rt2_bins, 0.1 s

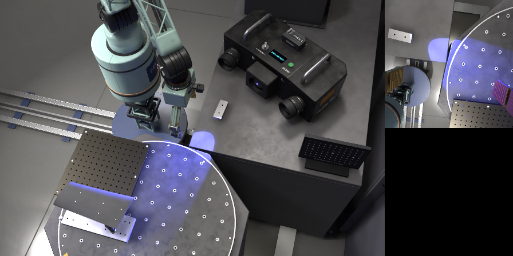R 455 -394 284, 0 0 -100, 0 -100 0, 176. Camera 825 -1145 1644, -21 45 -87, 95 29 -8

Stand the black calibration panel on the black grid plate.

0 128 128 128 128 128 128 0
